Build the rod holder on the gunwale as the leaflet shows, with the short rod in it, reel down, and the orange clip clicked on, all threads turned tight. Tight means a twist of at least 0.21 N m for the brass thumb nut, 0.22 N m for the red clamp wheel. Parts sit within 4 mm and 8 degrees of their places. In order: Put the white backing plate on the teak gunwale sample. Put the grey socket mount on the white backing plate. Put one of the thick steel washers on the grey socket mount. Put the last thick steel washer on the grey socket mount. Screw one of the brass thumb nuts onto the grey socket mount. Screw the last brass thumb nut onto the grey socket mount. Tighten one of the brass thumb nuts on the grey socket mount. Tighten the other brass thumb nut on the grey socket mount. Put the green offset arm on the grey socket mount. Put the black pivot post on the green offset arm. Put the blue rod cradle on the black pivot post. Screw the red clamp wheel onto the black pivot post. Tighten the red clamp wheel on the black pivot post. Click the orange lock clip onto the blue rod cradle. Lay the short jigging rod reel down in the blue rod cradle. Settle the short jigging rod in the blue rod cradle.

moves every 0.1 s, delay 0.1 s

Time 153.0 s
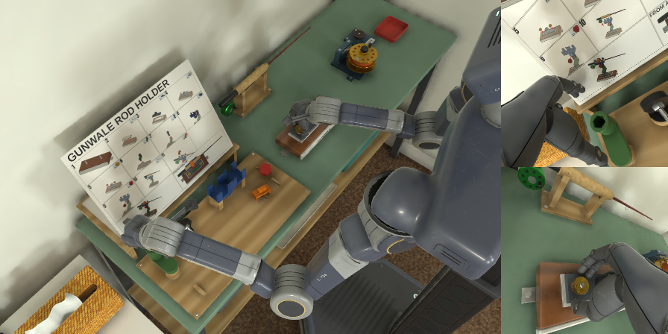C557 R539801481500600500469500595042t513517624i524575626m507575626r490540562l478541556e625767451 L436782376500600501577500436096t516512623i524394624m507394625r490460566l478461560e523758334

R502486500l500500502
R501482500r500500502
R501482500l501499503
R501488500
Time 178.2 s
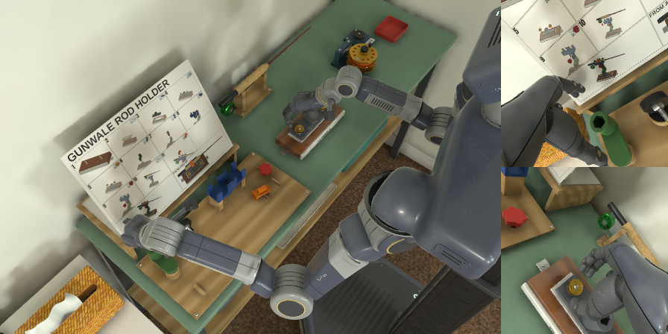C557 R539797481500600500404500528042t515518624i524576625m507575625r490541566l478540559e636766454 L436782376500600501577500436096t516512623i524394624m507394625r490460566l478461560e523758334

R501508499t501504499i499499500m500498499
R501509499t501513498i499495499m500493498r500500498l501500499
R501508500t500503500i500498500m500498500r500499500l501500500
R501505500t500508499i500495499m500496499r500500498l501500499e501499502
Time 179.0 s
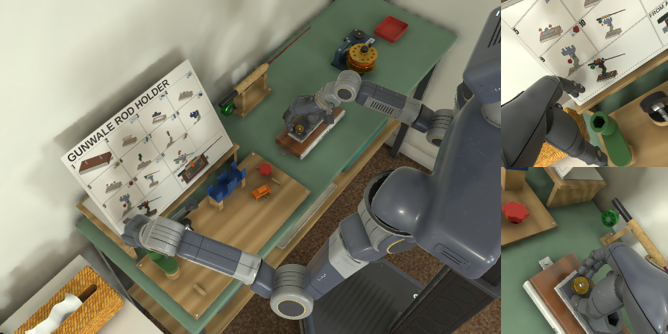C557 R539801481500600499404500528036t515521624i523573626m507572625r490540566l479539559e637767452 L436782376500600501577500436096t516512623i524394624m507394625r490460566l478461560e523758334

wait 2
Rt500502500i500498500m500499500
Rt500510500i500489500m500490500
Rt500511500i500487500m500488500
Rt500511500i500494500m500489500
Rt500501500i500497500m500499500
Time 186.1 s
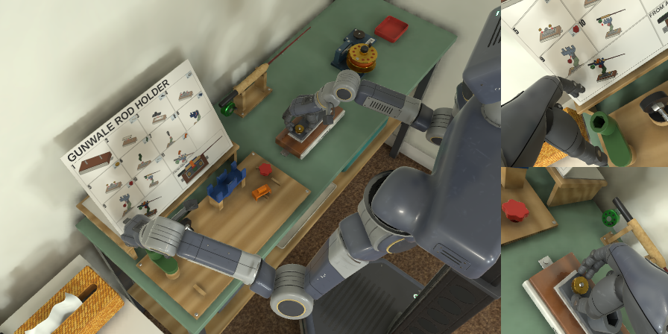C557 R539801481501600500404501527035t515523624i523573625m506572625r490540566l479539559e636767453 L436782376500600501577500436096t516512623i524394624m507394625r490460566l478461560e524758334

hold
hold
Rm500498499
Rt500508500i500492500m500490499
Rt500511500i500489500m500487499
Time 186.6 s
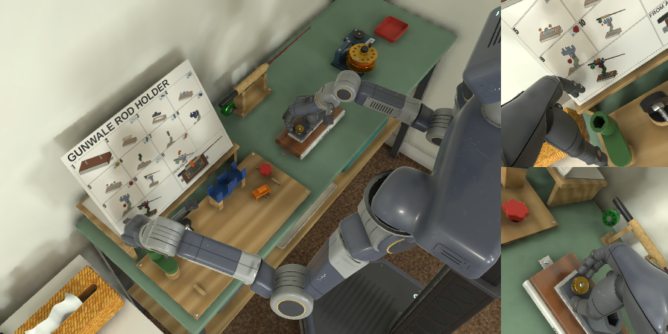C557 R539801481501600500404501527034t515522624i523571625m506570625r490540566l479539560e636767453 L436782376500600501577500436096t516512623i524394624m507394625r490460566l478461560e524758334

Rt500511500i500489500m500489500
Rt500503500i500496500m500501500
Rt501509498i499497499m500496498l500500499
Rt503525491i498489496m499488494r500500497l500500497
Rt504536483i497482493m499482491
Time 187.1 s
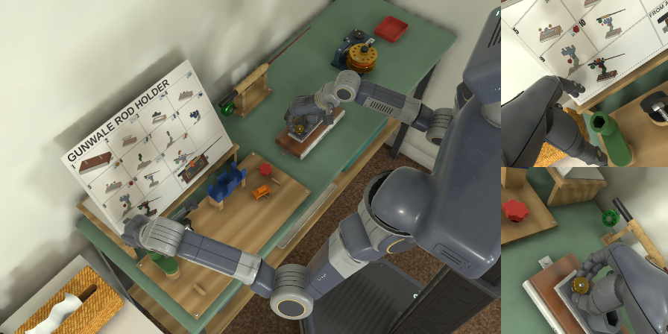C557 R539801481501600500404501527022t515528625i523565626m507564625r490540566l479539559e636767453 L436782376500600501577500436096t516512623i524394624m507394625r490460566l478461560e524758334

Rt503529488i498486495m499486494r500500497l501500497
Rt503530488i498484494m499485494r500500497l501501497
Ri498483494
Rt505531488m500485494r500500497l500501498
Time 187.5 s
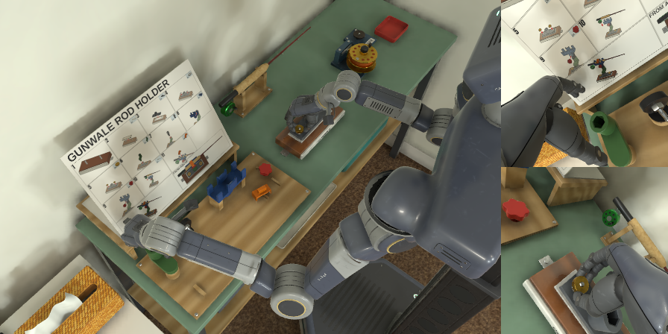C557 R539801481501600500404501527019t514529624i523564625m505562625r490540561l479540555e636767453 L437782376500600501577500436096t516512623i524394624m507394625r490460566l478461560e524758334

Rt505532487r500500497l500500498
R501499500500504501500
R501499499500510501500m499485493r500501498l500501498
R502499499500514500500
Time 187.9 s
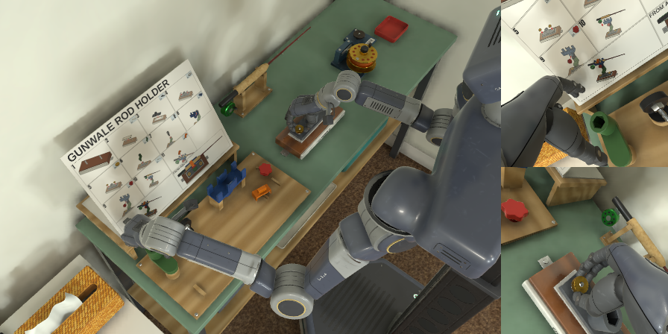C557 R539801481500600500404500529019t514529624i524564625m507562625r490540559l479540553e636767452 L436782376500600501577500436096t516512623i524394624m507394625r490460566l478461560e524758334

R502499499500515500500t507536484i497481493m499483492r500501498l500501498
R502499499500515500500t508540481i497479492m499480490r500501499l500501499
R502499499500514500500t509541479i496479491m499479489
R502499499500510500500t510540480i496480492r499501499
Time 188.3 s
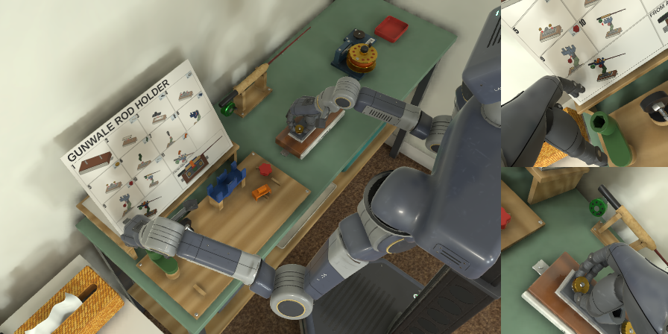C557 R539801481500600500413500549018t512530624i525562625m506563625r490541557l478541551e635768448 L436782376500600501577500436096t516512623i524394624m507394625r490460566l478461560e524758334

R502499500500505500500t511538481m502480490r499501499
hold
Rt511536483m502482491r500501500
Rt509534485i495481492m499483492
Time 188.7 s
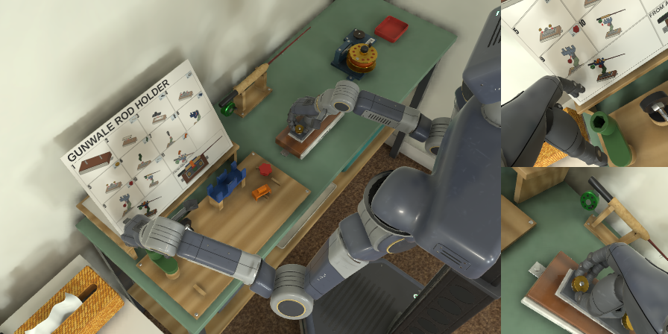C557 R539801481500600500418500558017t513531623i526563625m507562625r490542556l478542551e635769446 L436782376500600501577500436096t516512623i524394624m507394625r490460566l478461560e524758334

Rt509532486i495482493m497484492
Rt509531487
Rt509529488i495483494m499485493
R501499499500501500500t510529488i495482493
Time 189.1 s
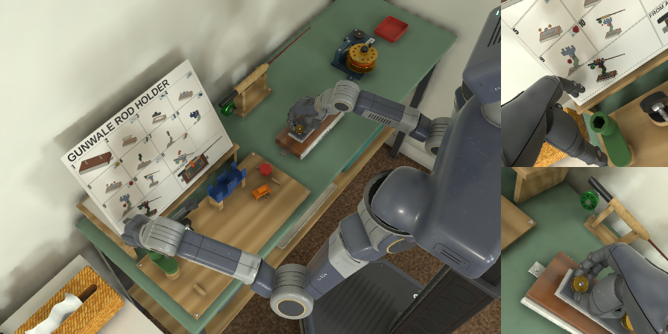C557 R539801481500600500418500558017t513531624i526564625m505561625r490543556l478542551e635769446 L436782376500600501577500436096t516512623i524394624m507394625r490460566l478461560e524758334

R501499498500507500500t510530487i495481493m501485493
R500499498500510500500t510531487
R500499498500507500500
hold
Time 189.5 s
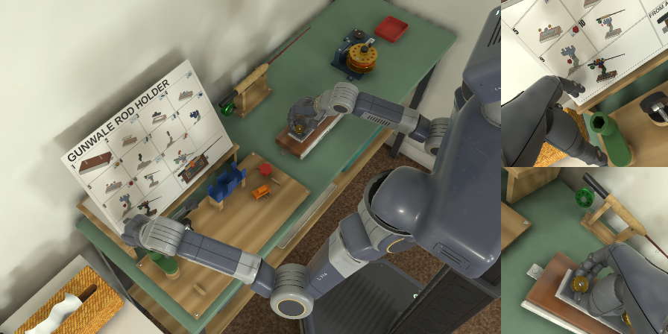C557 R539801481500600500424500565017t513530624i524564626m506561625r490543556l478542551e634769446 L436782376500600501577500436096t516512623i524394624m507394625r490460566l478461560e524758334

hold
hold
hold
Rt512531487m499486494
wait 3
R500499497500503500500
R500499498500506500500
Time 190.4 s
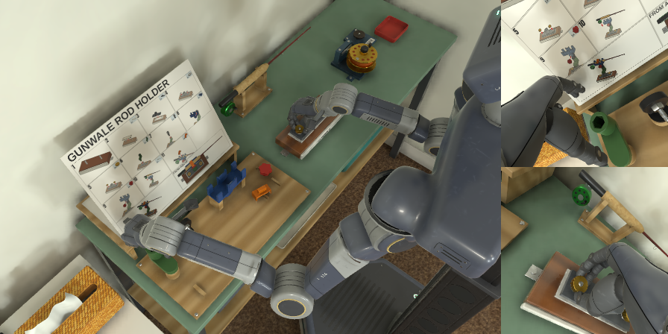C557 R539801481500600501425500566017t513530624i524564626m506560625r490543556l478542551e634769446 L437782376500600501577500436096t516512623i524394624m507394625r490460566l478461560e524758334

R500499498499507500500t513530487m500488494
R500499498499507500500
R499499498500507500500
R499499497500506500500
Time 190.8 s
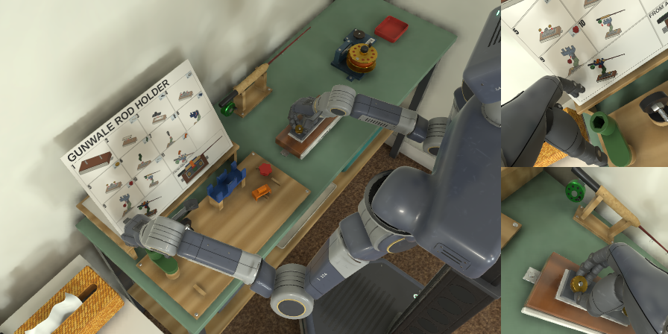C557 R539801482501600500431500573017t513530624i524564626m506560625r490543556l478542551e632769447 L437782376500600501577500436096t516512623i524394624m507394625r490460566l478461560e524758334

R499499497500505501500
R499499497500504500500
R499499497500503500500
Rt515529488
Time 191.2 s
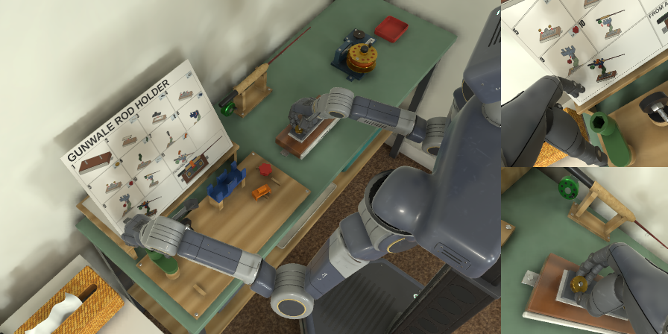C557 R539801482501600500437500577017t512530624i524564626m506560625r490543556l478542551e631769447 L437782376500600501577500436096t516512623i524394624m507394625r490460566l478461560e524758334

R500499498500503500500
hold
R499499498500503500500
R501499499500500500500t516530488m499489495
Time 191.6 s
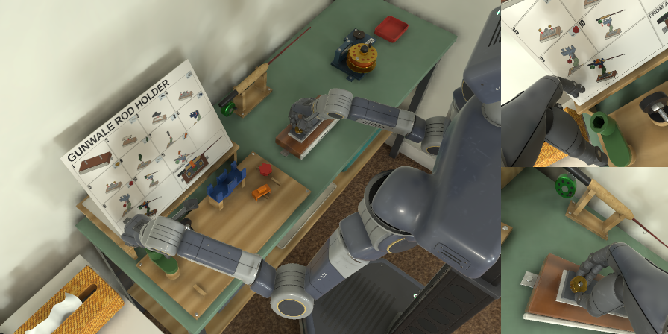C557 R539801482501600501439500579017t512530624i524564626m507560624r490543556l478542551e631769447 L437782376500600501577500436096t516512623i524394624m507394625r490460566l478461560e524758334

hold
hold
R500499499500500500500t516530487i497480492
hold
Rt517529487m499490495
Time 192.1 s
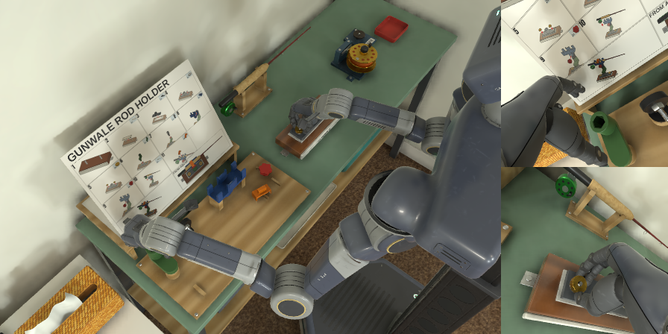C557 R539801482501600501438500579016t513530624i524564626m506559624r490543556l478542551e631769447 L437782376500600501577500436096t516512623i524394624m507394625r490460566l478461560e524758334

Rt516529488m500491496
hold
Rt515528488m500495498
hold
Rt515527489m500496498
hold
hold
hold
hold
hold
hold
hold
hold
hold
hold
Rt514527489m500497499
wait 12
R501499499500500500500
hold
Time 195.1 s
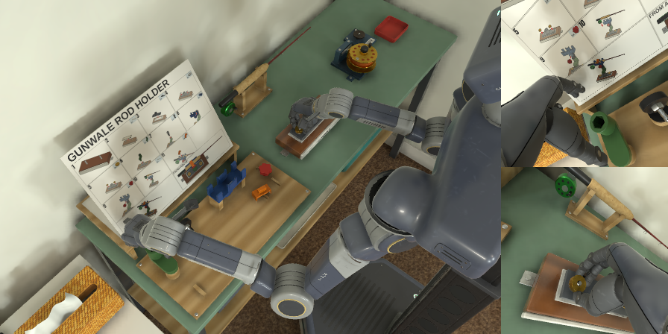C557 R540801482501600501438500579016t514530624i525564626m506558624r490543556l478542551e631769447 L437782376500600501577500436096t516512623i524394624m507394625r490460566l478461560e523758334

hold
hold
R501499500500500500500
hold
Rt513526489m500498499
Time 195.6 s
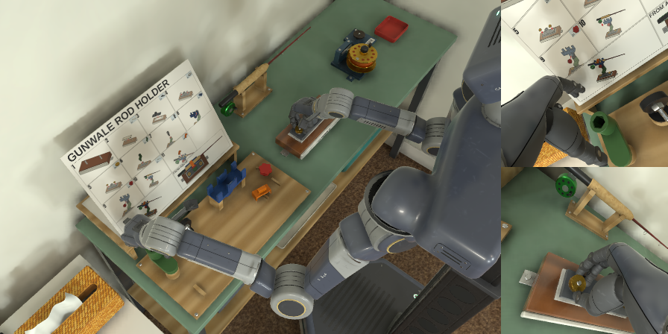C557 R540801482501600501438500578016t515530624i525565626m506557624r490543556l478542551e632769447 L436782376500600501577500436096t516512623i524394624m507394625r490460566l478461560e524758334

hold
Rt511525490i496481493m499495497
hold
Rt510523491i497482493
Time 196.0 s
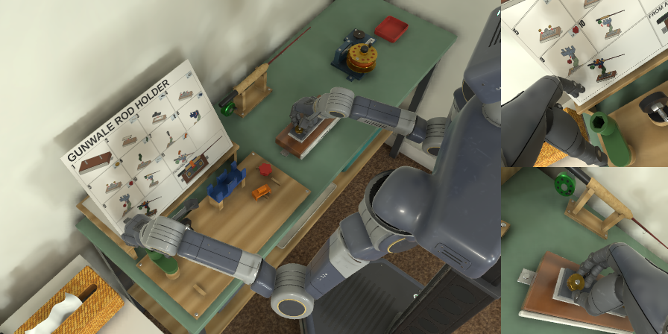C557 R541801482501600501438500578013t517531624i523565626m506553621r490543556l478542551e632769447 L437782376500600501577500436096t516512623i524394624m507394625r490460566l478461560e523758334

R499499498t505511497i500491498m500500501
Rt500499500i501500500m501503502
Rt500498500i501502500m501505502
Rt501497500i501503500m500506501
Rt501497500i501503500m500506501
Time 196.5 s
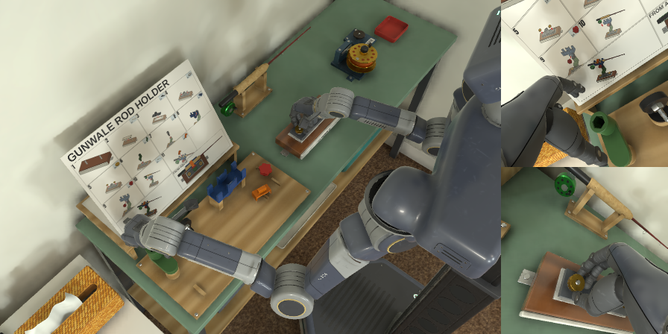C557 R540801482501600501438500579018t516528624i523567626m506555622r490543556l478542551e632769447 L437782376500600501577500436096t516512623i524394624m507394625r490460566l478461560e523758334

Rt501492500i500508500m500514502r500499502l500499502
Rt499491500m501519502r500497504
Rt498494500i500504499m501517501r500498506l501498505
Rm500507501r500499504l500499503
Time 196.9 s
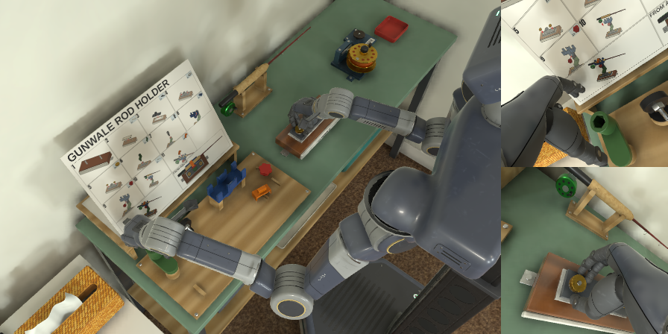C557 R540801482501600501438500578034t517522624i523574626m506568624r490541558l478541553e631769447 L436782376500600501577500436096t516512623i524394624m507394625r490460566l478461560e524758334

Rm500500501
R501494500500501501500r500500502l500500502
R499486499r500500502
R501478501500499500500r500500502
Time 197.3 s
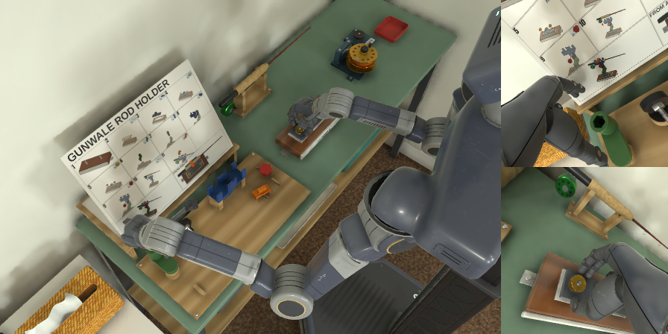C557 R540800482501600501439500579040t515519624i524574625m506574625r490540563l478540557e631768448 L436782376500600501577500436096t516512623i524394624m507394625r490460566l478461560e524758334

R506472506500495500500r500500502l500500502
R513475514500491500500r500500502
R520482522499487500500l501500501
R526490529499485501500
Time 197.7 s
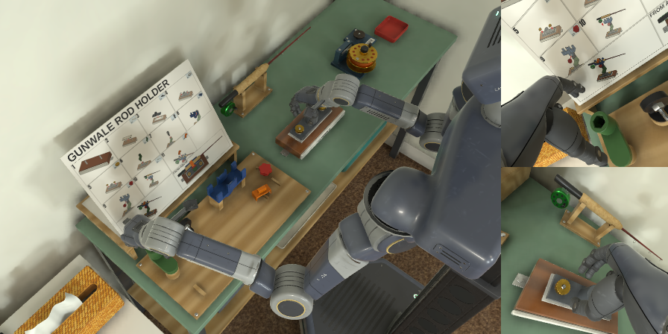C557 R543789486501600501431500572040t515519624i524574625m506574625r490540565l478540559e633768450 L436782376500600501577500436096t516512623i524394624m507394625r490460566l478461560e524758334

R529497533500484501500l501499501e516499500
R529506532500485500500
R526514529500487500500
R518521520
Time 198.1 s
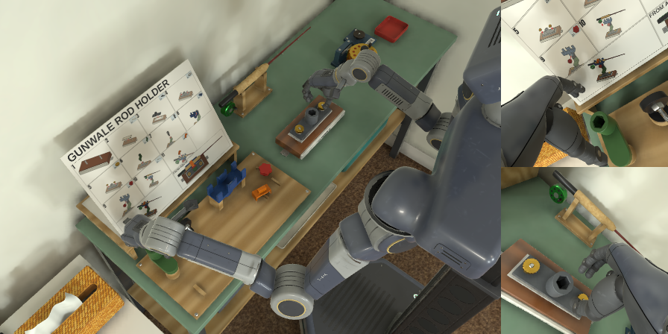C557 R555789500500600500416500555040t515519624i524574625m506574625r490540566l479539560e639768449 L437782376500600501577500436096t516512623i524394624m507394625r490460566l478461560e524758334

R509527510500500500500
R504525503500504500500
R502517500500506500500
R501508500500505500500
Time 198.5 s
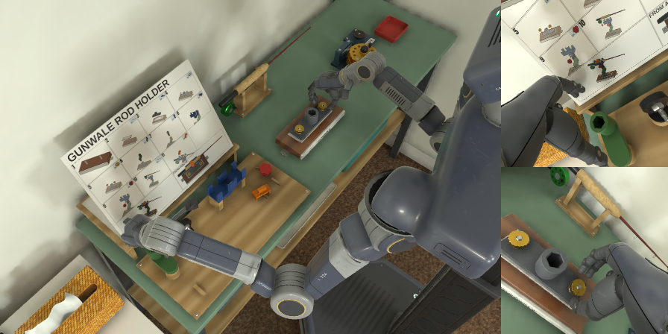C557 R558800504500600500417500555040t515519624i524574625m506574625r490540566l479539560e639769444 L436782376500600501577500436096t516512623i524394624m507394625r490460566l478461560e524758334

hold
R501500500
hold
hold
hold
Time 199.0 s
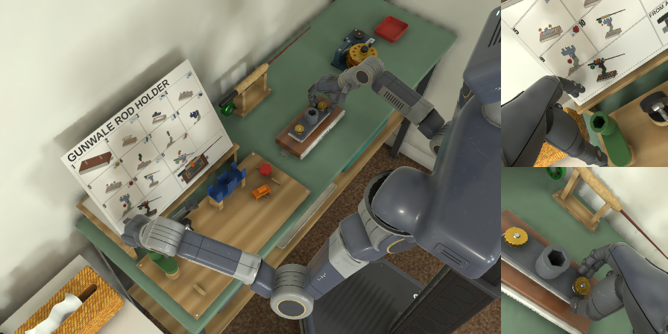C557 R558802504500600500418500558040t515519624i524574625m506574625r490540566l479539560e639769443 L436782376500600501577500436096t516512623i524394624m507394625r490460566l478461560e524758334

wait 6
Rt500501501m500498500
Rt500509501i500491501m500490500
Rt500512500i500489501m500488500
Rt500513500i500489500m500488500
Rt500506500i500493500m500497500
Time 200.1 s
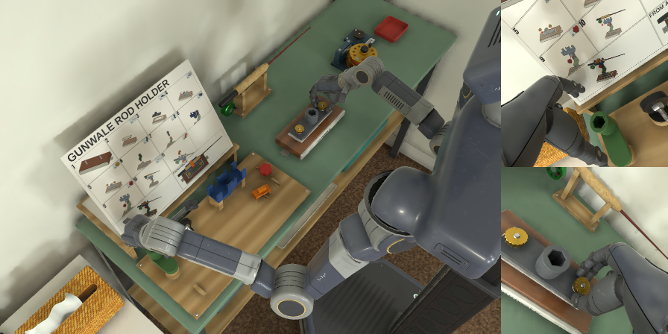C557 R558801504500600500418500558023t515527625i524566626m506565626r490540566l479539560e639769443 L436782376500600501577500436096t516512623i524394624m507394625r490460566l478461560e524758334

Rt501511497i499494498m500494497l500500499
Rt502527489i498487495m499486493r500500497l500500498
Rt503533485i498484493m499483491l501500497
Rt502527489i498487495m499486493r500500497
Rt503529488i497486495m500485493r500500497l501501497
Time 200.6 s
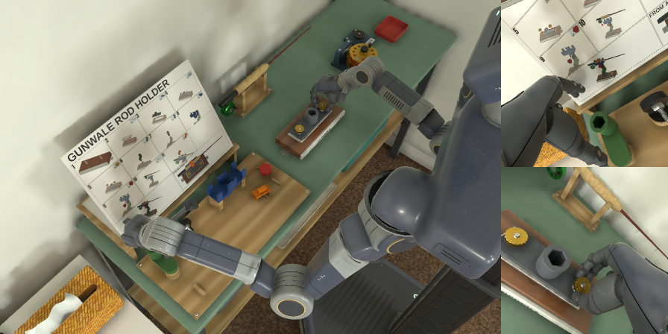C557 R558802504500600499418500558019t516529624i524562625m506564625r490540563l479539557e639769443 L436782376500600501577500436096t516512623i524394624m507394625r490460566l478461560e524758334

Rt503530488i497486495r500500497
Rr500500497l500500498
Rr500500497l500500498
R501499499500503500500l500500498
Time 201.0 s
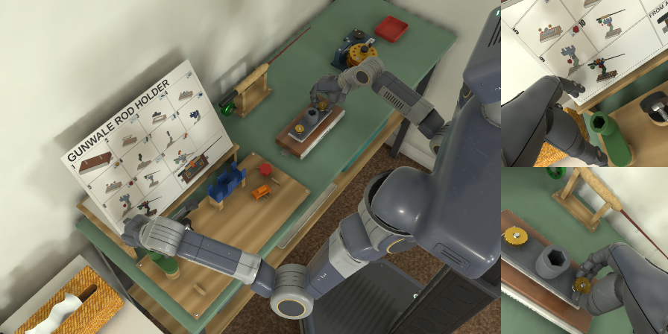C557 R558802504500600500418500558019t516529624i524562625m507564625r490540560l479540555e639769443 L436782376500600501577500436096t516512623i524394624m507394625r490460566l478461560e524758334

R502499500500508500500r500501497l500501498
R502499500500511500500l500501498
R502499500501511500500t503531487
R502499500501511500500t505535484i497484494m498482492r499501499l500501499
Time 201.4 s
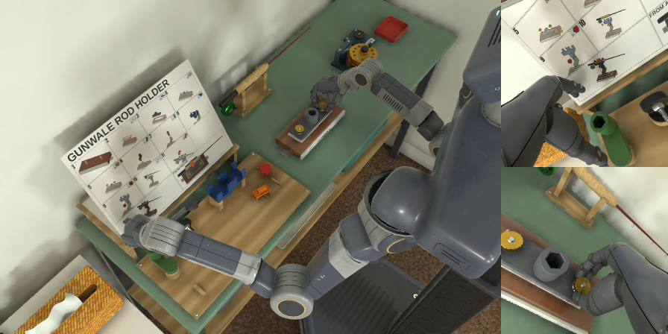C557 R558802504500600500426500567019t514529624i524562625m507564625r490541557l479541552e638770441 L436782376500600501577500436096t516512623i524394624m507394625r490460566l478461560e524758334

R502499500500510500500t507538481i497482493m498479490
R502499501500507500500t508540480i496480492m498478489r500502499
R502499501500505500500t509539480i496481492
R502499501500503500500t510538481
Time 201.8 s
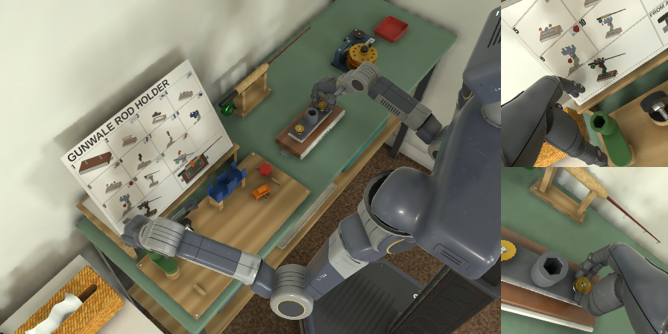C557 R558802504500600500435500576018t511530624i524562625m507565625r490542556l478542551e637770440 L436782376500600501577500436096t516512623i524394624m507394625r490460566l478461560e524758334

R503499501500502500500t511537482i496483493m499479490
R503499501500503500500t511536483m499480490
R501500500500499500500
hold
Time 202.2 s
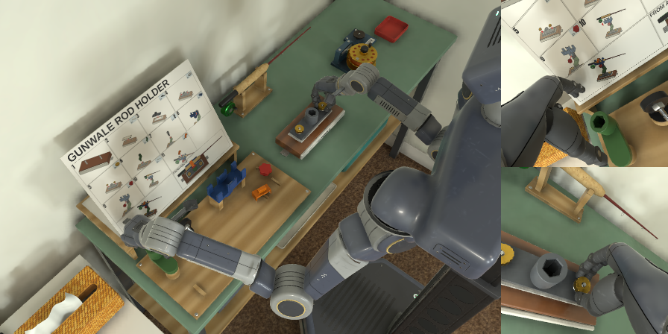C557 R558802504500600500437500578018t512530624i524562625m508565625r490543556l478542551e637770440 L436782376500600501577500436096t516512623i524394624m507394625r490460566l478461560e524758334

Rt511536483
hold
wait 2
Rt512535484i498483494m498480491
hold
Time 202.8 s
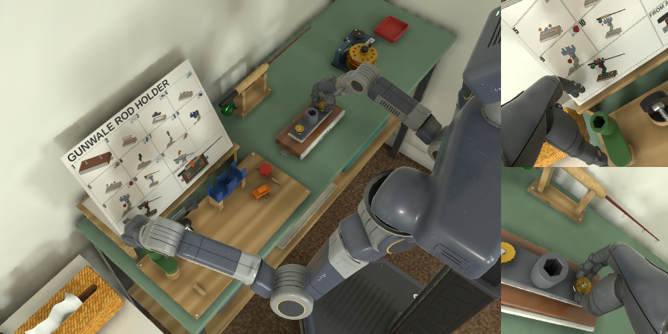C557 R558802504500600500435500576018t512530624i523562625m507565625r490543556l478542551e637770440 L436782376500600501577500436096t516512623i524394624m507394625r490460566l478461560e524758334

hold
Rt512534485m501482492
Rt509527489i497487495m501486494
Rt504511497i498495498m500494498
Rt499500500i500501500m498500500
Rt500498500i500502500m499502500
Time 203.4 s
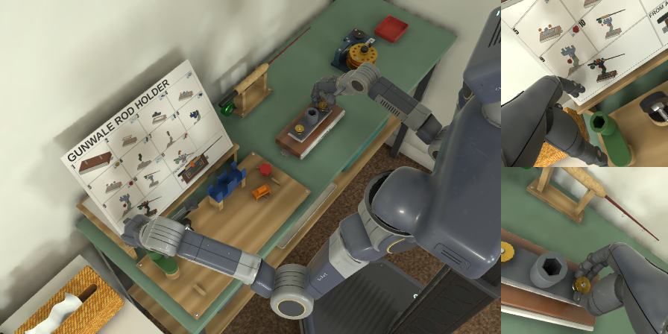C557 R558802504500600500435500576018t513530624i525562625m505564625r490543556l478542551e637770440 L436782376500600501577500436096t516512623i524394624m507394625r490460566l478461560e523758334

Rt500497500i500503500m499503500
Rt501497500i500504500m500504500
Rt502490500i499511500m500511500r500498503l500499503
Rt502491500m501508500r500498506
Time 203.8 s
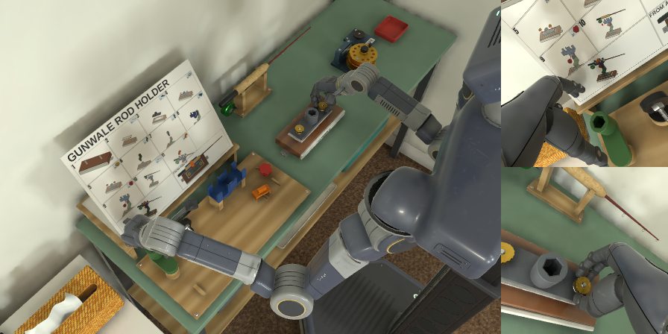C557 R558802504500600500436500577025t512526624i525565625m504567626r490543556l478542551e637770440 L436782376500600501577500436096t516512623i524394624m507394625r490460566l478461560e524758334

Rt502494500i499507500m502505500r500498506l501497504
Rr500500502l501499504
R501498500r500500502l500500503
R501491500r500500502l500500503
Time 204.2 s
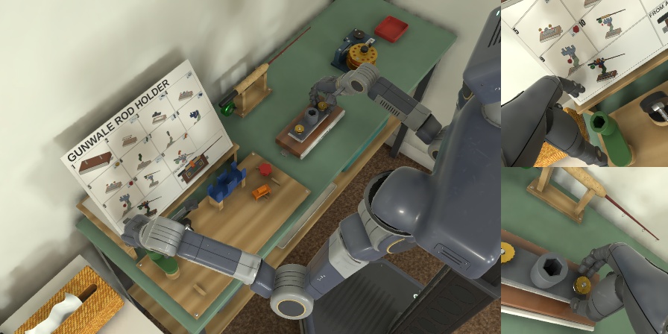C557 R558802504500600500436500577042t515518624i524575625m506575626r490540562l479539556e637770440 L436782376500600501577500436096t516512623i524394624m507394625r490460566l478461560e524758334

R501484500r500499503
R502482500r500500502l500500502
R502483500r500500502
R501490499
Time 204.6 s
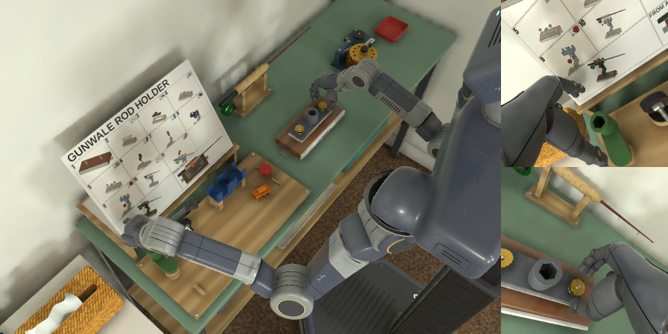C557 R558796504500600500436500577042t515518624i524575625m506575626r491540564l479539559e637770442 L436782376500600501577500436096t516512623i524394624m507394625r490460566l478461560e524758334

R501497499
R501499500
hold
hold
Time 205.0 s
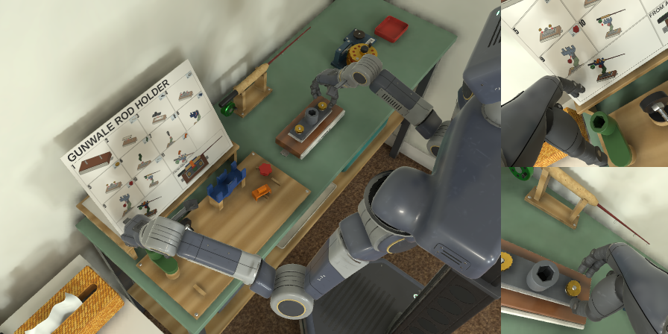C557 R558794504500600500436500577042t515518624i524575625m506575626r491540566l478539559e637769444 L436782376500600501577500436096t516512623i524394624m507394625r490460566l478461560e524758334

hold
Rt500499501i499502501m500499499
Rt500492502i498510502m499487493
Rt500481501i495521501m499474477
Rt500475499i494525498m500471459
Rt501478497i494520496m500482461
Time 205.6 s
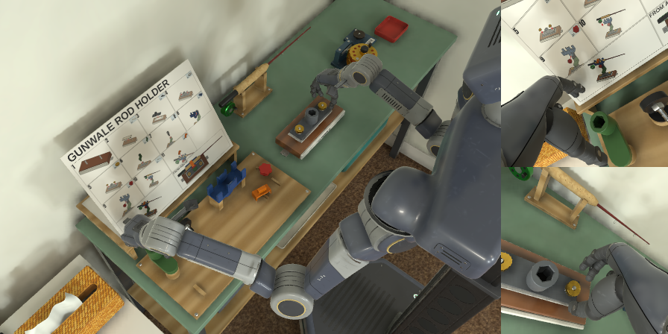C557 R558794504500600500436500577049t515510626i522586627m506561617r491540566l478539559e637769444 L436782376500600501577500436096t516512623i524394624m507394625r490460566l478461560e524758334

Ri498510497m500494474
Ri497504499m501498491
Rm501500495
hold
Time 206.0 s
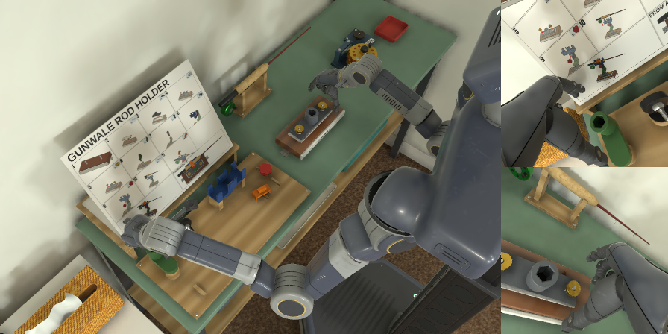C557 R558794504500600500436500577071t516488623i516606624m506543577r491540566l478539559e637769444 L436782376500600501577500436096t516512623i524394624m507394625r490460566l478461560e524758334

Rm500501498
R500499499t499509502i500490502 Lt499490502i500504501m500504500
R496494494500498500500t499517502i500483502 Lt499482502i500512501m500512500
R491490487500496500500i500484501 Li500514501m500512500
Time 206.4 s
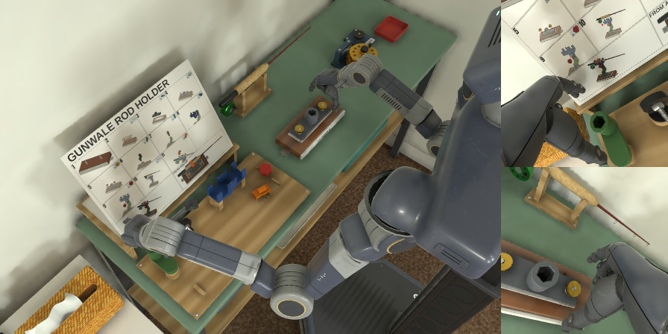C557 R558793503500600500435500576059t515496625i515596625m506543574r491540566l478539559e637769444 L436782376500600501577500436089t515504624i524400626m506399625r490460566l478461560e524758334

R487491482500492500500t500511500i500488500 Lt500489500i500511500m500512500
R484494480500488500500t500508499i500490500 Lt500491500i500511500m500512500
R483496479500486500500t500509499i500495500 Li500509500m500511500
R483497478500484500500t500504500i500496500 Lt500494500i500501500m500501500
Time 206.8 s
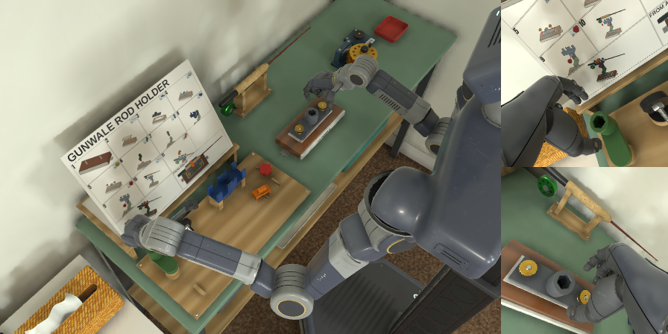C557 R551790496500600500425500566040t515508624i515583625m506543574r491540566l478539559e636769446 L436782376500600501577500436063t515491625i523414626m506413625r490460566l478461560e524758334

R481498476500483501500t500499500i500499500e499497511 Lt500499500i500501500m500502500
R479499474500483501500t501506500i501491500m500500499 Li500501500m500502500
R478500472500483500500t500502500i500499500m500501500 Lt500496500i500505500m500505500r500500498l501500498
R477500470500483500500t500508499i500493499m500500499 Lt500500499i500499500m500501500r500501500l501500500
